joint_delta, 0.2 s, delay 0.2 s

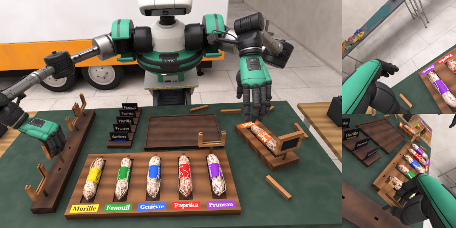R joints 90 54 -74 49 118 -99 -95, 548 -393 953, 0 3 -100, -7 100 2, 8, tips 16 33 124, 22 58 126, 4 55 125, -13 51 122, -28 53 110. L joints 90 47 -52 98 62 -94 39, 580 214 1110, 0 0 -100, -100 1 0, 96, tips 15 12 123, 21 -106 124, 4 -106 125, -13 -107 122, -28 -104 102. Torso joints 230. Base. Camera 1141 22 1485, -82 -2 -57, 1 100 -5

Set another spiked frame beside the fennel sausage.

R468629525783502685793492t500524491i499484494m501494497r501497498l500500500 B500500500
